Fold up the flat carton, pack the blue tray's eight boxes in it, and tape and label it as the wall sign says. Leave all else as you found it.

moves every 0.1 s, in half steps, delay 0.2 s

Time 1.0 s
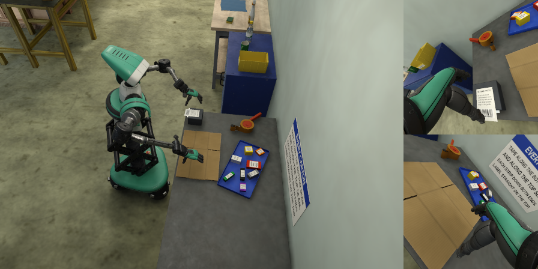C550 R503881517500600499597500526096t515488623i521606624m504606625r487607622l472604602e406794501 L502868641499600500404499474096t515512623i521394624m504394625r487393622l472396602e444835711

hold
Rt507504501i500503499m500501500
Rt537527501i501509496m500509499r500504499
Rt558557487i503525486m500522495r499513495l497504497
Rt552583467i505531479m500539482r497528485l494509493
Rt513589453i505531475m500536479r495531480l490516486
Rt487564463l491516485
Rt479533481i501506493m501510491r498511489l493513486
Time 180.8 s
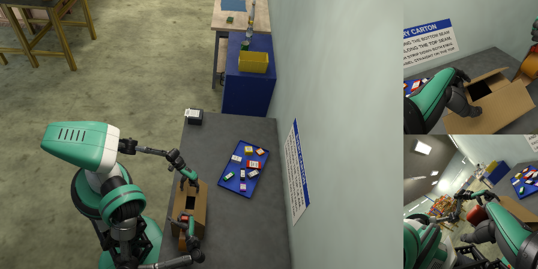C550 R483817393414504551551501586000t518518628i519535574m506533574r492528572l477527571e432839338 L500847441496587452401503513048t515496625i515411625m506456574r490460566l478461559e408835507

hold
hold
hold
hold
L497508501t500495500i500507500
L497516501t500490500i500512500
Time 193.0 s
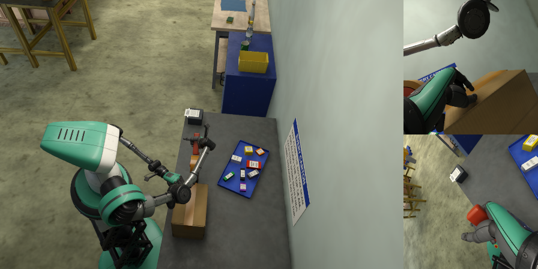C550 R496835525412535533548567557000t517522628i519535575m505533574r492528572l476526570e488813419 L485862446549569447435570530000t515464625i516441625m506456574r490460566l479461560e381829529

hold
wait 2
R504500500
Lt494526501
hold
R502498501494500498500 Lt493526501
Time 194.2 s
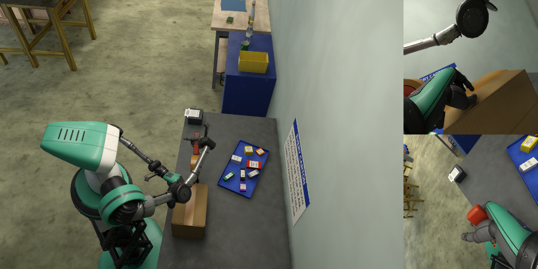C550 R496835525413536533549567556000t517522628i519535575m505533574r492528572l476526570e488812419 L485862446549569447435569531001t515465623i516441625m506456574r490460566l479461560e381829528

R501498492 Lt493524502
R500498494494500500500
R502500496491500501500
R501500498489500500500
R500500500489500500500 Lt494524503
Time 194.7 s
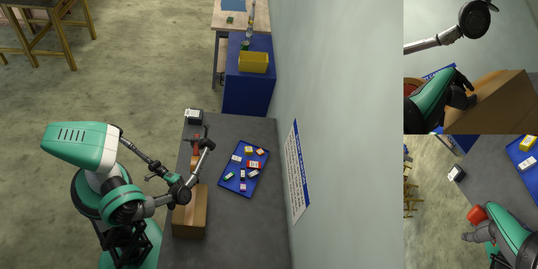C550 R496835523412536532548569554000t517522628i519535575m505533574r492528572l476526571e488813418 L485862446549569447435569531001t515465623i516441625m506456574r490460566l479461560e381829528

R501500498489500500500
R501500498487500499500 Lt494523503
R501500498486500498500 Lt493523503
R500498500498500499500 L500500500500500500500
hold
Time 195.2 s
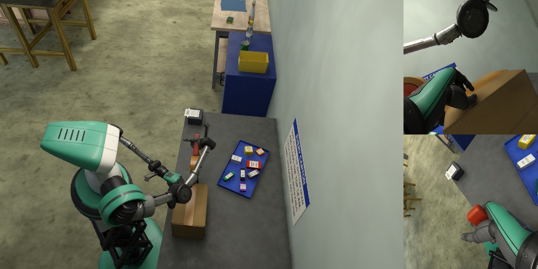C550 R496835523412537531548571552000t517522628i519535574m505533574r492528572l477527571e488811419 L485862446549569447435569530001t515465624i516441625m506456574r490460566l479461560e381829528

hold
R502496501 Lt494518501
Lt494516501
hold
R502498496494500498500 Lt495514501
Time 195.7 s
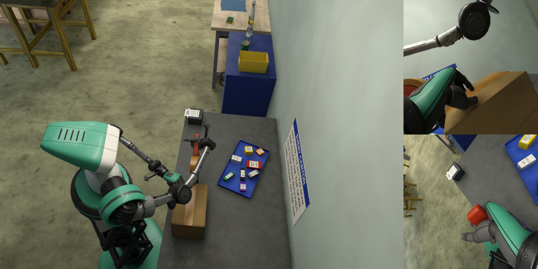C550 R496835523412536532548570554000t517522628i519535575m505533574r492528572l476527571e488812418 L485861446549568446435570530005t515469625i516441625m506456574r490460566l479461560e381829529

R500498489
R499502487 Lt495513501
R499512487 Lt495512501
R502526486
R502540484t503509500 Lt495511502
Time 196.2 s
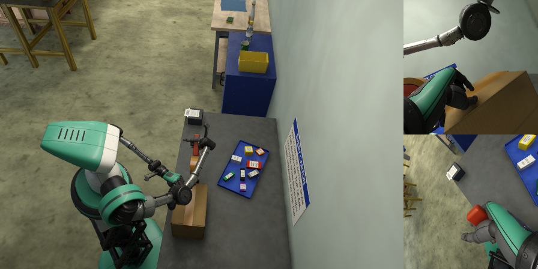C550 R496835522412537531548569554000t517522628i519535575m505533574r492528572l477527571e489813417 L485861446549568446435570530004t515468625i516441625m506456574r490460566l479461560e381829529

R502550484t505509500
R502556484 Lt495510502
R503550497t505512499
R506534526t503513499 Lt494510501
R508500549t502513499
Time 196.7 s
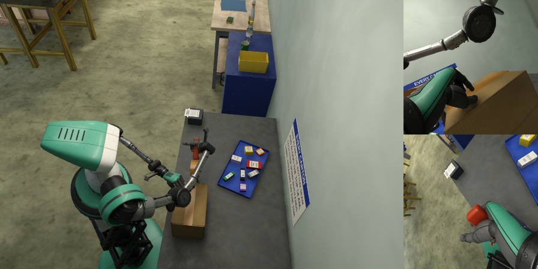C550 R496846522412537531548569555000t519520628i519535575m506533574r492528572l477527571e487817416 L485861446549569446435570530003t515467625i516441625m506456574r490460566l479461560e381829529

R505450554 Lt495510501
R504412547e505422541
R502390531e520420519 Lt497509501e502500496
R505386515e518424508
R502382505e513432505 Lt497510501e503494499
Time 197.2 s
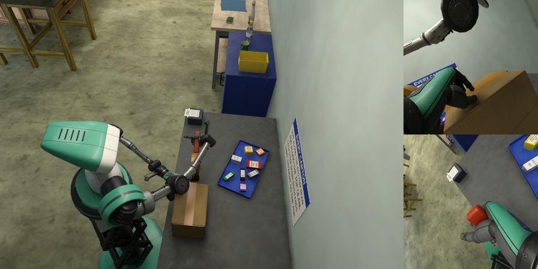C550 R497833532412536532548570553000t519522628i519535575m505533574r492528572l476527571e486802428 L485861446549569446435570530002t514465625i516441625m506456574r490460566l479461560e381830528

R502408501e504448506 L501506498
R499446502e500470504 Le501494498
R500486500e497488503 Lt498508501
Re499496502 Le503496499
hold
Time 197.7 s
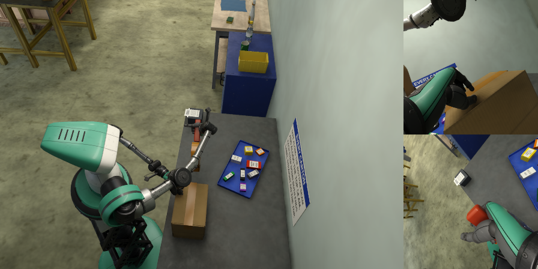C550 R497814533412537532548570553000t519522628i519535575m505533574r492528572l476527571e488792429 L485861446549569447435570530003t514467624i516441625m506456574r490460566l479461560e381829528

hold
Lt498508501
Lt498507501
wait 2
R498500499 Lt499506501
Le500498496
